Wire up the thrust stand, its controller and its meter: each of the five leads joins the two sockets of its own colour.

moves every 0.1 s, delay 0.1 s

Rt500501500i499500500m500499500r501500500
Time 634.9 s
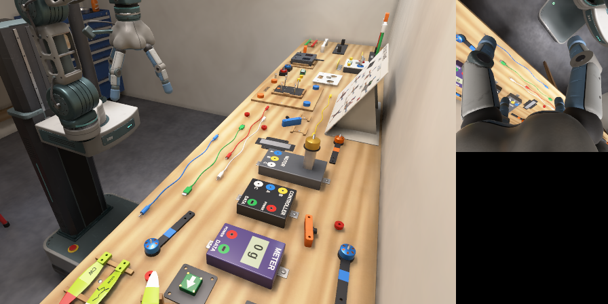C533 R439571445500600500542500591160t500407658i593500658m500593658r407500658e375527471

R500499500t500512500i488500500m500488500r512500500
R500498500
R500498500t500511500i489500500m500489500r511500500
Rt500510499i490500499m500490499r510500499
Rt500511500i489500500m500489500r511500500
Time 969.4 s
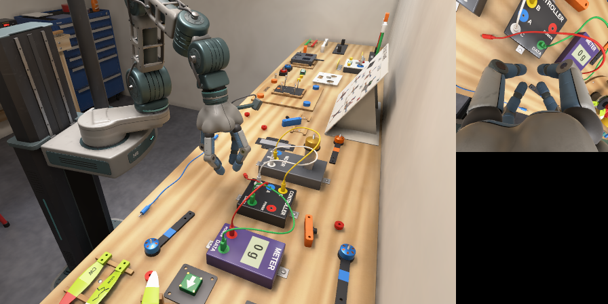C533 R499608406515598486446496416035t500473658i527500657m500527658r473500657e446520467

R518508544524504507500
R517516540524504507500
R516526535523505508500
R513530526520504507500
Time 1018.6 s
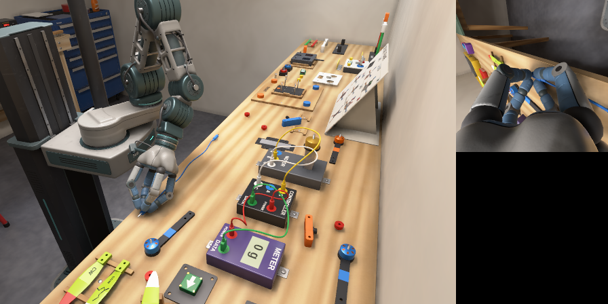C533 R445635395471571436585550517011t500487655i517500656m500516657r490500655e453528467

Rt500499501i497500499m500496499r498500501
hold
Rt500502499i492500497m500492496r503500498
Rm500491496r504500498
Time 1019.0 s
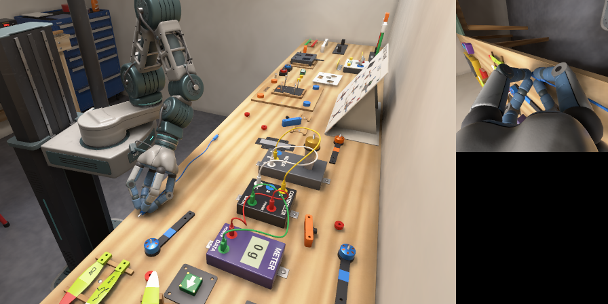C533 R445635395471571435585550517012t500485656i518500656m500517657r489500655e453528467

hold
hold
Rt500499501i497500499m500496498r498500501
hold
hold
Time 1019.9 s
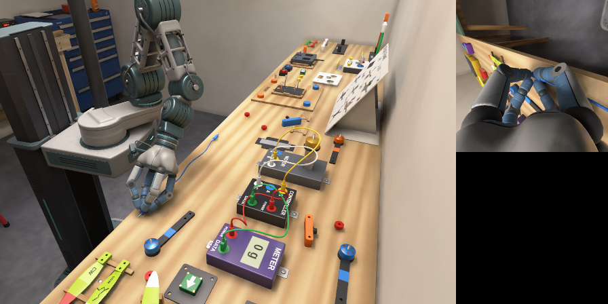C533 R445635395471571435585550517011t500486656i517500657m500516657r491500655e453528467

Rt500499500i496500498m500496498r498500501
hold
hold
Rt500502499i493500497m500492497r502500499
R500500500t500503499i492500497m500491496r504500498
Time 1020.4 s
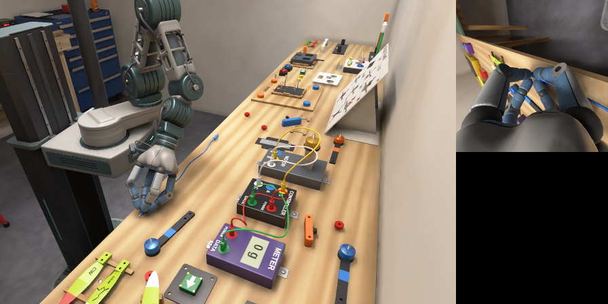C533 R445635395471571435585550517012t500485656i517500657m500517657r489500655e453528467

R500497500
R501493500
R503487499500499500500t500499501i496500498m500496498r498500501e490496512
R507483496499498498500e484494514
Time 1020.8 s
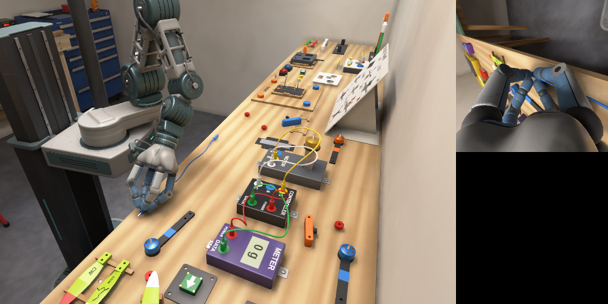C533 R445634395471571436585550517010t500487655i517500657m500516657r491500654e452527468

R515482491499495496500r499500501e486495511
R525484486499493495500t500502499i492500497m500492497r503500499
R532489485499492494500t500503498i491500496m500491496r505500498
R536492485499491494500
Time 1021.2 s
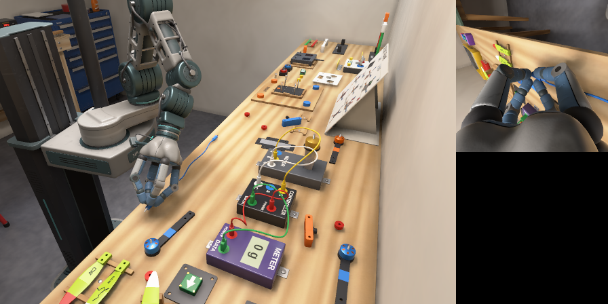C533 R454626390481572433586545523011t500486656i518500657m500516657r490500655e447525472

R538493486499491493500t500501500i493500497m500493497r501500499
R537494487499491493500t500499501i495500498m500495498r499500501
R538495487498491493500
R538495487498491493500
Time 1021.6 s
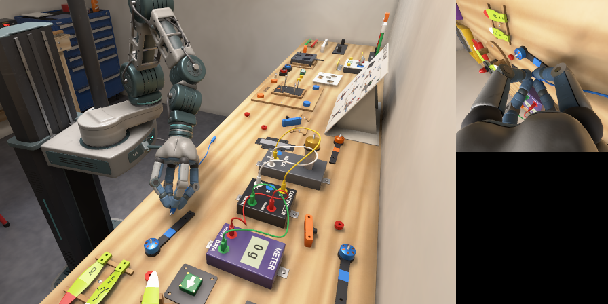C533 R468624385495572431586538533011t500486656i518500657m500516657r490500655e448525471

R538496487498491493500t500503498i492500496m500491496r503500498
R537498486498491493500t500504498i490500495m500490495r504500497
R536500486499492494500i490500496m500490496
R532501488499492494500t500500501i495500498m500495498r499500500
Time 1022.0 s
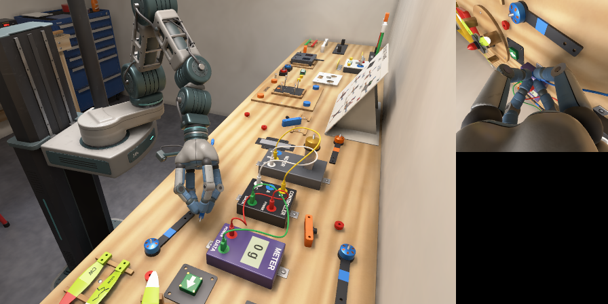C533 R488622378513569429585530544010t500487655i517500657m500516657r491500655e452527466

R522506492499494496500
R512509495499497498500r499500501
R506509498t500498501i497500500m500499500r495500503
R502507500t500495501i501500500m500503500r492500502
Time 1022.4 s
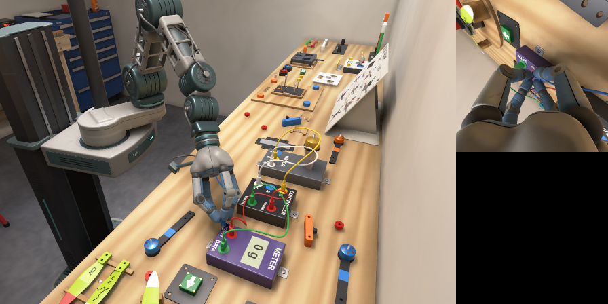C533 R496624375521568429583526550011t500486657i518500658m500516658r489500655e455529462

R500504500
R500502500m500502499
R500502501499500499500
R500503502496501500500m500501499
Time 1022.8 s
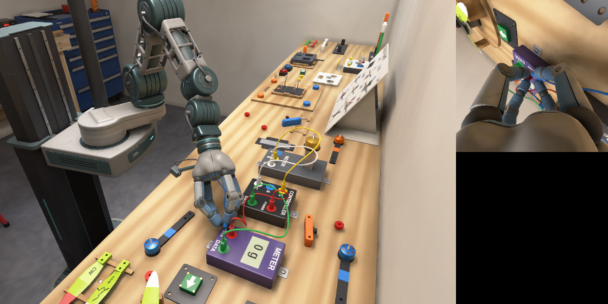C533 R497626375521567429583526550018t500482658i518500657m500519658r482500657e456530461

R500503503493503500500
R501504504492503500500
R501504503493502500500
R500503502495502500500m500500501
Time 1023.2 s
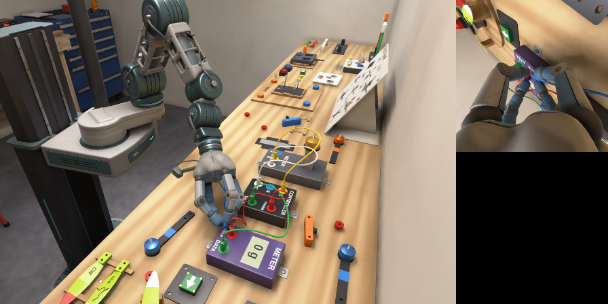C533 R497627376519561423584530545019t500481658i518500657m500519657r482500657e459532462

R500503501
R500502501
R499502500500500501500m500498500
R499502500
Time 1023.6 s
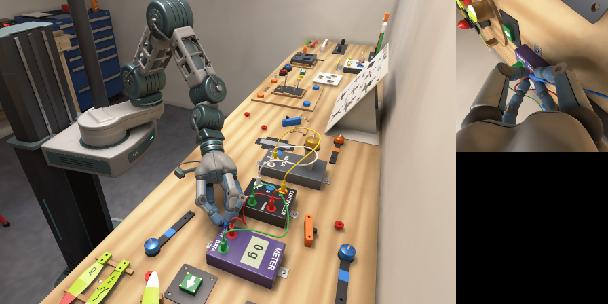C533 R497627376518557420585532542020t500481658i519500658m500520658r482500657e461534463

hold
R499502500499501500500m500498500
R499503501495502500500
R499504502492503501500t500506500m500499500r504500501
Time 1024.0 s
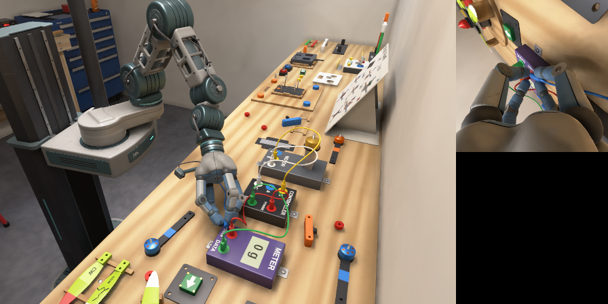C533 R497627376518555419585532541019t500481658i519500658m500520658r482500657e462535463

R500504502492503501500
R500503502494502501500r505500500
R500503501497501501500t500501498i495500498m500495498r503500498
R500502500t500503497i491500496m500490496r506500496
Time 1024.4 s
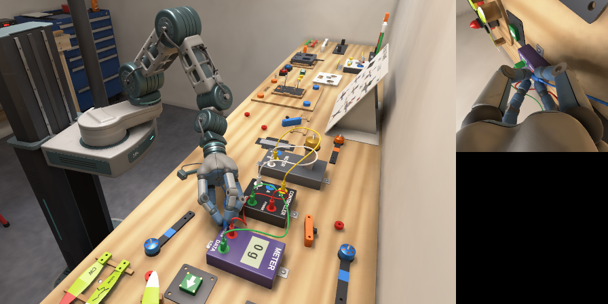C533 R497627377515547413586537535013t500487658i519500658m500519658r486500658e466540465

R499500501t500505496i486500493m500486493r510500493
R499496503500500500500t500506497i485500493m500485493r510500494
R499490505500500499500t500503498i487500494m500488494r506500496
R499484506504500497500t500498501i495500498m500496498r498500501
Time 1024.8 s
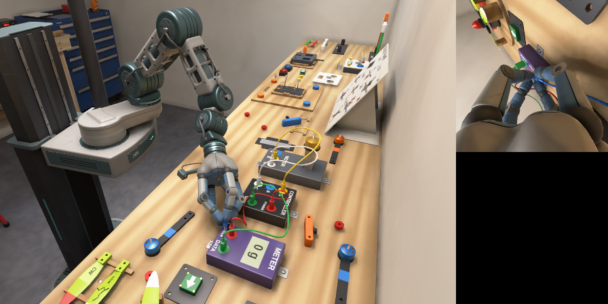C533 R497627377515547413586537534009t500489655i518500657m500517657r490500654e466539465

R498478508511500492500
R498475509518500487500t500498501r498500501
R499474510523500484500i494500497m500494497r500500499
R503475510525499483500t500504498i489500495m500488495r506500497
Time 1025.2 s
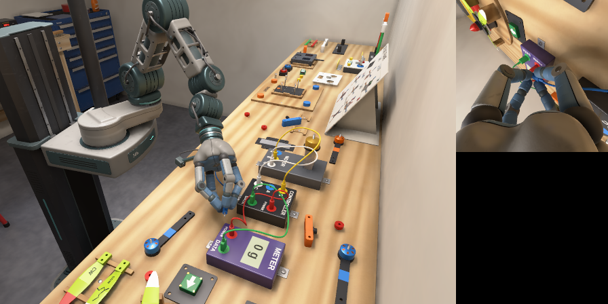C533 R497617382522560423590517539012t500487656i519500658m500519657r487500656e450525471

R507477511526500484500t500506497i485500493m500485493r509500495
R511480513527501486500
R514483513528501487500t500499500i492500497m500493497r501500500
R516486513529501488500t500498501i495500498m500496498r497500501
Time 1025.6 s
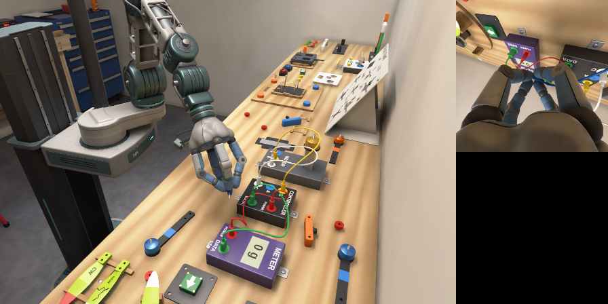C533 R500609387535576445591485538009t500489655i518500657m500517657r490500654e442521473

R517489513530502490500t500498501
R519493513531503492500
R520498513531503494500t500502499i491500496m500491496r503500499
R519502512530503495500t500505497i486500493m500486493r509500496
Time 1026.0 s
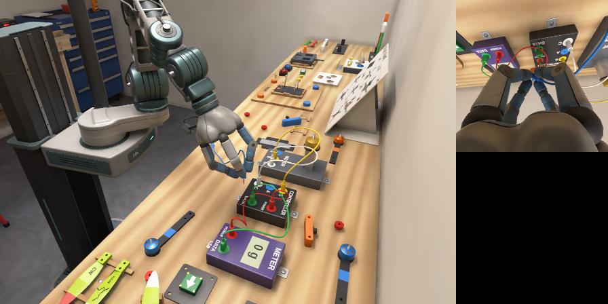C533 R509604395547587483588456519012t500487656i519500658m500518658r487500655e445521459

R518508512530504496500t500506497i485500493m500485493
R518513511531504498500t500503498i487500494m500488494r506500497
R519517511531504500500t500498501i495500498m500496498r497500501
R517519510528504501500
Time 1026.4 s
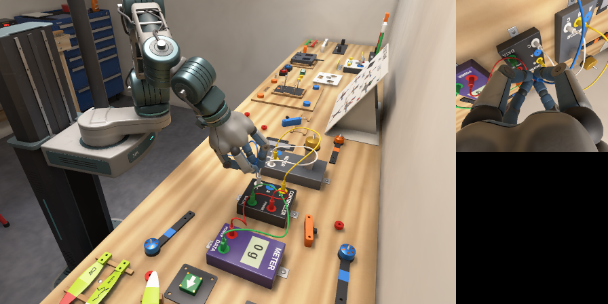C533 R516607401550585514586450496009t500489655i518500658m500517657r490500654e449525443

R515519509520503501500t500498501e513522460
R512519508512501500500t500501500i494500497m500494497r501500500e510519477
R510517508506500499500t500504498i489500494m500489494r506500497
R508515506t500506497i485500492m500485493r509500495
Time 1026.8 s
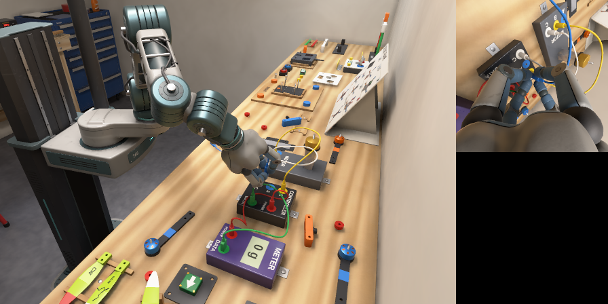C533 R523616406550578538587456477012t500487656i519500658m500518657r488500655e455535425

R507512505r508500496
R506509505i486500493
R505506504
R503504502
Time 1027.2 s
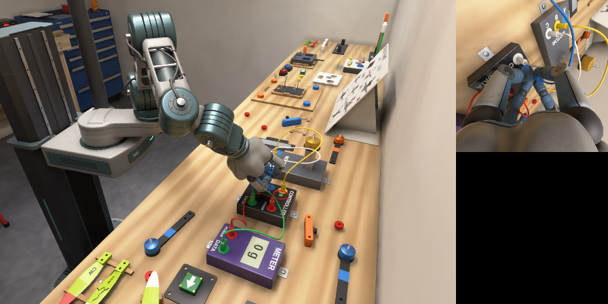C533 R526620408550577539586455477009t500489655i518500657m500517657r490500654e457536425

R501502501
hold
hold
hold
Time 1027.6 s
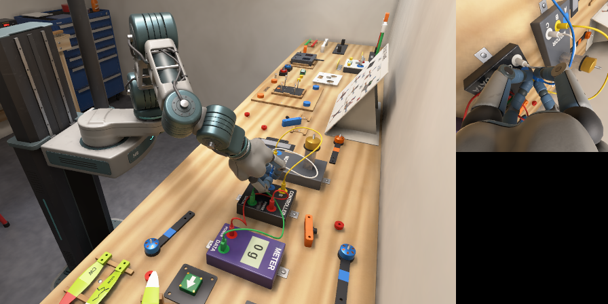C533 R526621408550577539586455477009t500489655i518500657m500517657r490500654e457536426

hold
hold
hold
hold
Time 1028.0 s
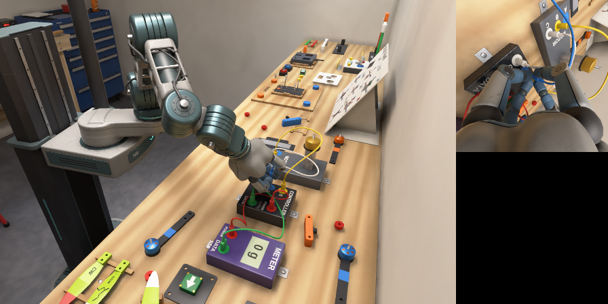C533 R526621408550577539586455477009t500489655i518500657m500517657r490500654e457536426

hold
hold
hold
hold
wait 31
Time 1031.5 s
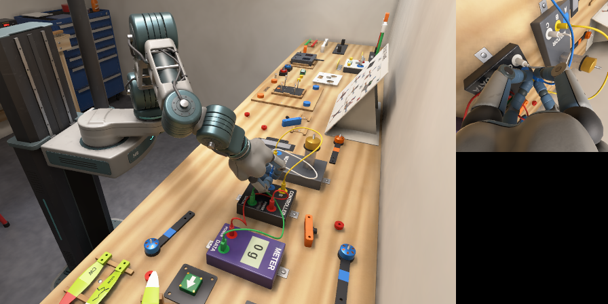C533 R526621408550577539586455477009t500489655i518500657m500517657r490500654e457536426

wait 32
R500502499502500498500
R500504499503500496500
R500506498504500495500
R500506499503500495500
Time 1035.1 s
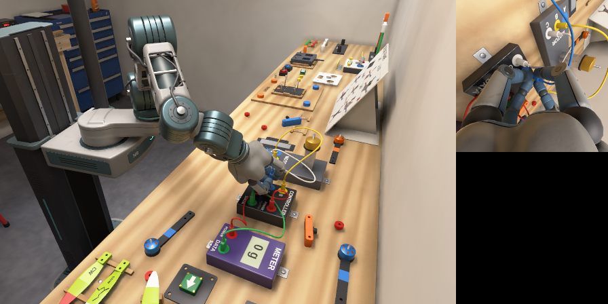C533 R526622408553574541585453476009t500489655i518500657m500517657r490500654e457537424

R500506500
R500505500
R500504500501500500500
hold
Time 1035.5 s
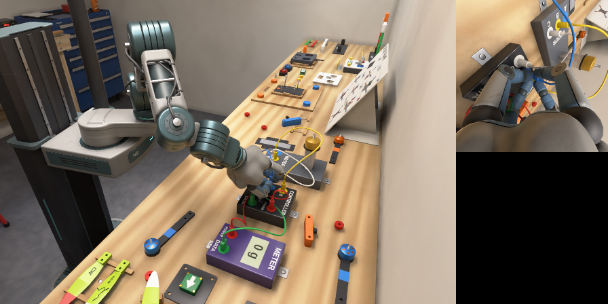C533 R527624408556571543583450474009t500489655i518500657m500517657r490500654e457540420

R500502500
hold
hold
hold
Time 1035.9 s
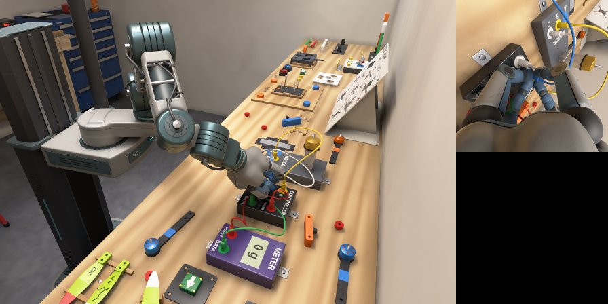C533 R527625408556571543583451474009t500489655i518500657m500517657r490500654e457540420

hold
hold
hold
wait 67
R500500500498500502500t500507496i481500490m500482490r510500494
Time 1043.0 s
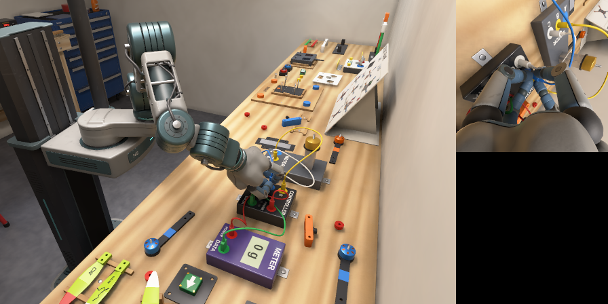C533 R527625408556571543583450474009t500489655i518500657m500517657r490500654e457540420

R500500500496500505500t500516490i467500479m500468479r524500483
R500499501494500507500t500525481i455500463m500456463r536500468
R500499501493500509500t500523484i458500466m500459467r533500472
R500499500494500508500t500521485i459500468m500460468r531500474
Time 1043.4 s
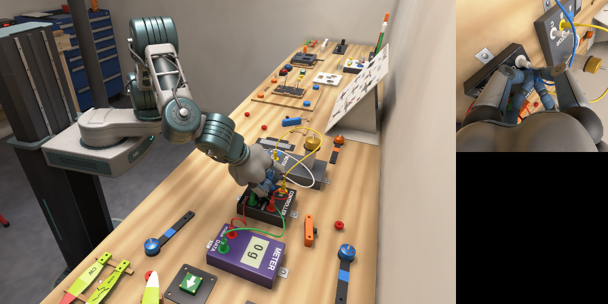C533 R526624408550578538587455477006t500491653i517500657m500516656r493500653e458538424

R500499500496500505500t500523483i457500464m500458465r533500471
Ri456500463m500457464r534500470
hold
R499501499
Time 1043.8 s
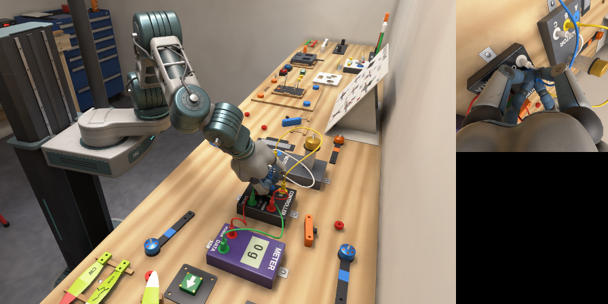C533 R526624408545582534589460479006t500491653i517500657m500516656r493500653e459536428

R499502499
R499504499
R499507499
R499508500
R500508500
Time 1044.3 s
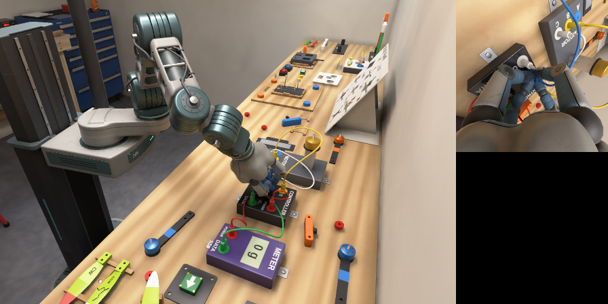C533 R526626408546582535589459479006t500491653i517500657m500516656r493500653e459536428

R499510499
R499511499
R499512499
hold
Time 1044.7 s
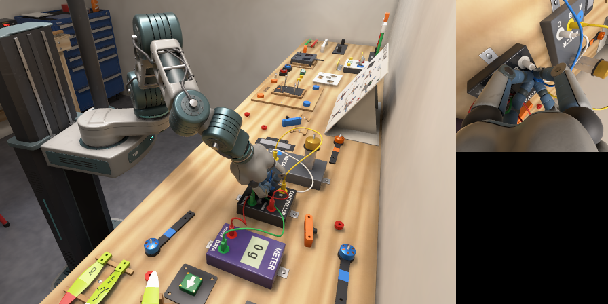C533 R526627408546582535589459479006t500491653i517500657m500516656r493500653e460537427

R499508500
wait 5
R499506499t500522485i458500467m500459467r531500473
R499504499t500517489i464500475m500465475r525500481
R499503499t500512493i471500482m500472482r519500487
R499501500t500507496i479500488m500480488r511500493
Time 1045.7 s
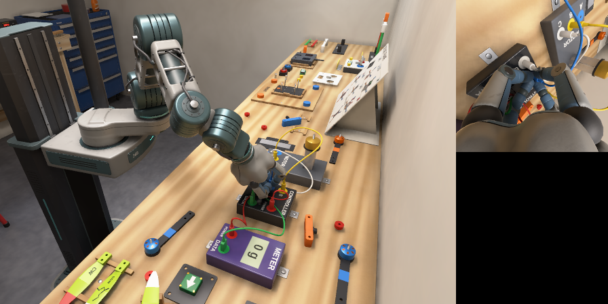C533 R526627408546582535589459479006t500491654i517500657m500516656r493500653e460537427

Rt500502499i487500493m500488494r504500498
R499501500
hold
Ri486500493
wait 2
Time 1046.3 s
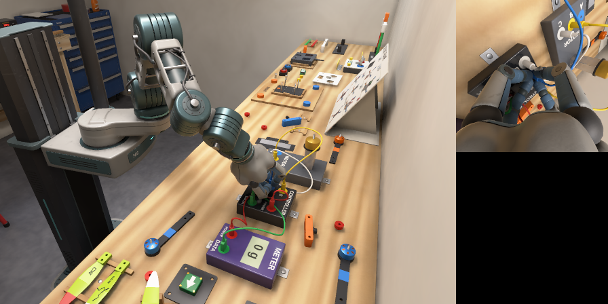C533 R526627408545582534589460479009t500489655i518500657m500517657r491500654e460537428

hold
hold
hold
R500501500
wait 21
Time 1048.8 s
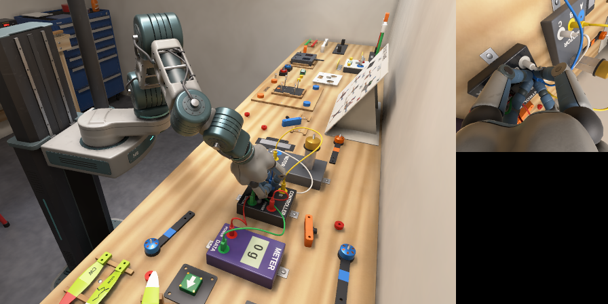C533 R526627408545582534589460479009t500489655i518500657m500517657r491500654e460537428

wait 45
Rt500502499i488500494m500489494r503500498
Rt500497501i494500497m500495497r497500501
Rt500493503i500500499m500501500r491500503
Rt500492502i501500500m500502500r490500503
Rt500493502m500502500r490500503
Rt500492502r491500503
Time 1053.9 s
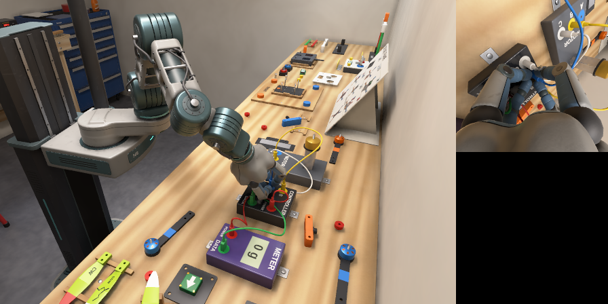C533 R526627408545582534589460479015t500486655i520500657m500519657r485500655e460537428

Rt500492503m500501500r491500503
R500501500t500492503r491500504
R500500500t500492504r491500504
R500499500m500499500r491500504
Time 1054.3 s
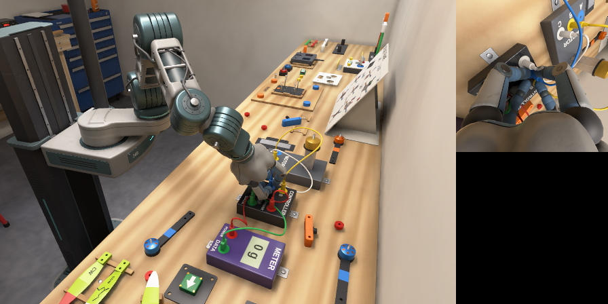C533 R526626408545582534589460479020t500482656i520500657m500521657r482500656e459536428

R499498499t500493503r491500503
R499497499i499500500r492500503
R499496499t500495502r494500502
R498494498
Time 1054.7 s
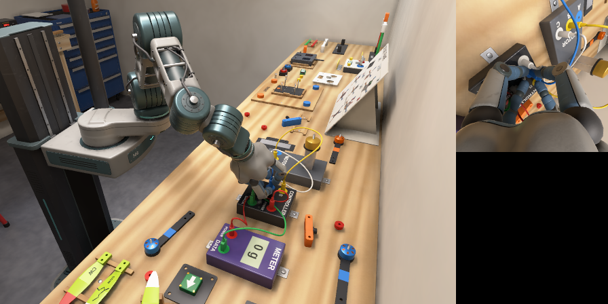C533 R526625408545583534589460479024t500477659i520500657m500520657r477500658e459536428

R497491497t500503499r499500500
R496489497t500505498r501500500
R495486496t500505498r505500498
R493483495r506500498
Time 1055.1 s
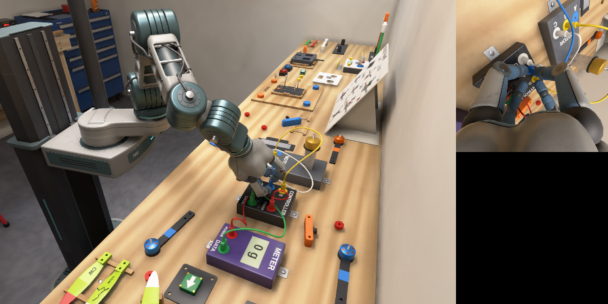C533 R525622406545582534589460479024t500477659i519500657m500520657r474500660e458535428

R491478495501501501500
R489472495503504503500t500498500i503500500m500502500r501500499
R488468501508510510500t500494500i507500500m500506500r495500500
R487465509513518517500i506500500r495500500
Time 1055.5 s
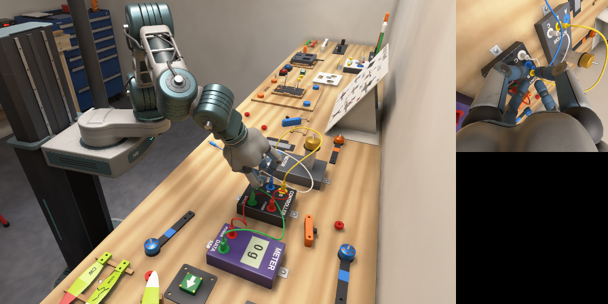C533 R521612404544583534589462476022t500480658i520500657m500520657r479500658e455531429

R486468520516524523500
R485474529518528527500
R486483536517530529500
R487492541515531531500e498491502
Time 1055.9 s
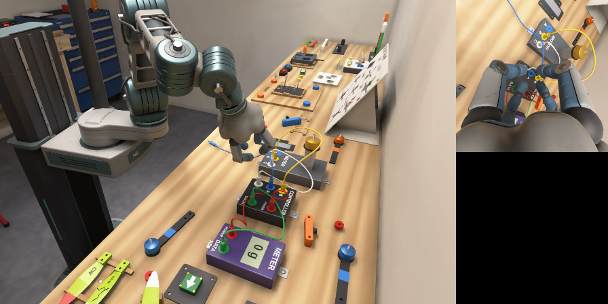C533 R514597414527587541578505437033t500474658i525500658m500526657r474500658e453525430

R489498545513531531500e499492502
R488502545511531532500e502496502
R489506546509530533500e507499505
R490509546506530533500e511501508
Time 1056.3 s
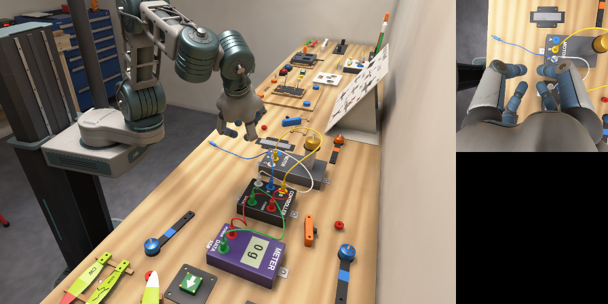C533 R509596431509588547537541417033t500474658i526500658m500526657r474500658e453523431

R490511544503530533500
R490512543501529533500
R492511535500524528500
R494509525500518520500
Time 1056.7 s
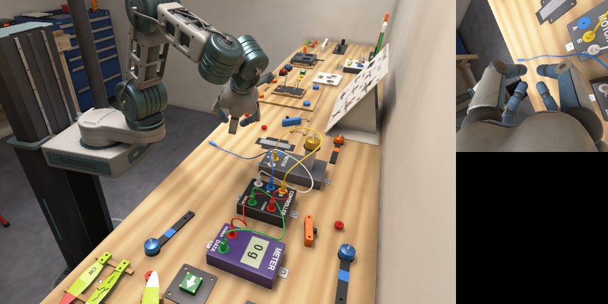C533 R504601450489584552475548416033t500474658i526500658m500526657r474500658e458524436

R496505513500510512500
R498501505
hold
hold
